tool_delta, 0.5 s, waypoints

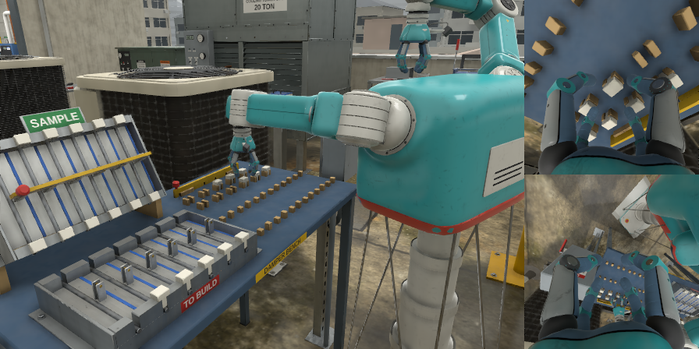R 454 92 1194, -1 100 0, -82 0 -57, 40, tips 0 -27 123, 26 0 123, 0 26 123, -26 0 123. L -69 430 1236, 1 100 0, -56 1 -83, 60, tips 0 36 123, 37 0 123, 0 -37 123, -37 0 123. Base. Camera 488, 0 34 94, 100 1 0

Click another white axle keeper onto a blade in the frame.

R500499500500501500501t500500500i500500500m500500500r500500500 L500500514500499500499t500499499i500500500m500501500r500500501 B500500500
